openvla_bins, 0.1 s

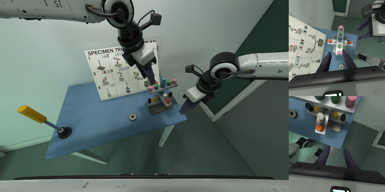R 214 66 483, -3 58 81, 88 -36 30, 56. L 19 -78 427, 30 44 85, 58 63 -52, 46. Base. Head 0 50. Camera 1308, 0 -65 -76

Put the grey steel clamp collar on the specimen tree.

110 133 125 128 127 127 111 109 131 122 124 116 119 92 128 128 128 128 128
